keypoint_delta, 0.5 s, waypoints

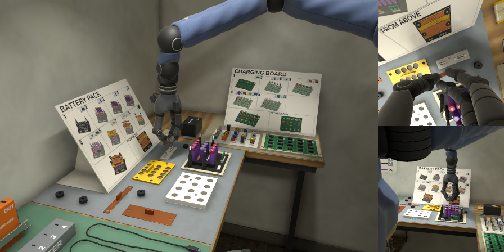R -72 436 1012, -1 100 0, 68 1 73, 0, tips 0 -13 175, 15 18 179, -15 -1 173. Base. Camera 1320, 0 35 94, 100 -1 0

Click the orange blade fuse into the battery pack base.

R569470410502500500502500500t500516493i500477490m500495497 B500500500
